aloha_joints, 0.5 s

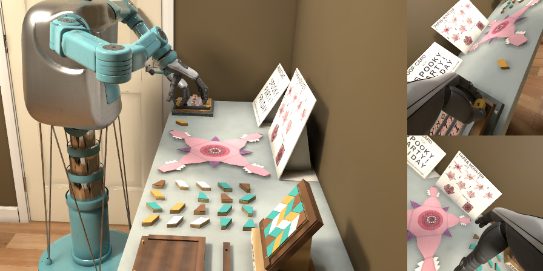R joints 88 54 -84 137 50 -88 82, 420 -181 257, 0 0 -100, 100 0 0, 96, tips 15 -12 123, 21 106 124, 4 106 125. L joints -27 90 -15 116 35 -15 39, 340 393 54, -1 0 -100, -92 39 1, 17, tips 15 -28 125, 24 -61 126, 7 -60 125. Torso joints 363. Base. Camera 534 -1653 733, -3 92 -38, 100 5 3
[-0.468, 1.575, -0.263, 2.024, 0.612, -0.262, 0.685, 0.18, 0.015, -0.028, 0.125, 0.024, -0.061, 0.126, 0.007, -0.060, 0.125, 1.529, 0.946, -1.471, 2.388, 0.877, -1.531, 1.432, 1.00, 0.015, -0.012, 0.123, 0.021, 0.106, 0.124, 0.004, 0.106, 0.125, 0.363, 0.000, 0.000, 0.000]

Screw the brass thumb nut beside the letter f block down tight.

[-0.350, 1.509, -0.287, 1.914, 1.649, -0.326, -0.598, 0.02, 0.017, -0.041, 0.122, 0.023, -0.055, 0.124, 0.006, -0.054, 0.123, 1.529, 0.947, -1.471, 2.388, 0.877, -1.531, 1.433, 1.00, 0.015, -0.012, 0.123, 0.021, 0.106, 0.124, 0.004, 0.106, 0.125, 0.363, 0.000, 0.000, 0.000]
